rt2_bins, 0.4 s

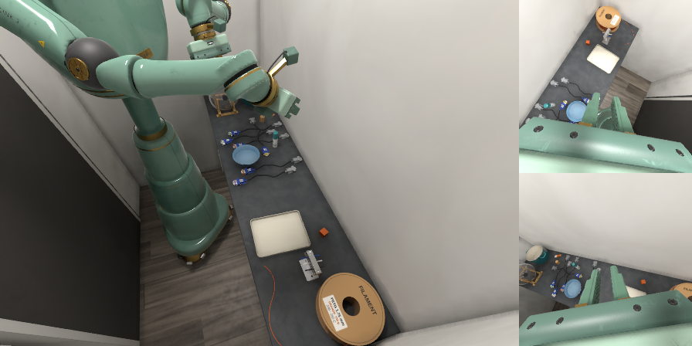R 598 40 527, 21 70 -69, 96 -28 0, 20. L 351 77 502, 44 -23 -87, -46 -89 0, 22. Base. Camera 785 -432 897, -32 53 -78, 87 50 -1

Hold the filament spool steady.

0 128 128 128 128 128 128 209 128 128 128 128 128 128 204 168 92 128
